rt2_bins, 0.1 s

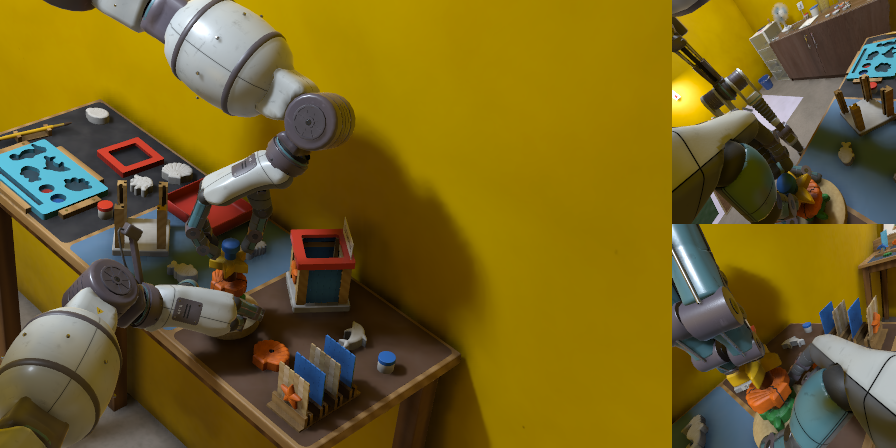R 628 70 31, 51 61 -60, 76 -65 -1, 49, tips 25 10 154, 23 104 155, 9 55 83. L 628 76 151, 0 -1 -100, 98 -18 0, 32, tips 21 -32 153, 34 -84 154, 9 -84 154. Base. Camera 205 -1217 1166, 34 74 -58, 93 -35 10

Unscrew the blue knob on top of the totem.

0 128 128 128 128 128 128 181 128 128 128 128 128 128 128 128 128 128 128 128 128 128 128 193 128 126 128 128 130 128 128 130 127 128 128 128
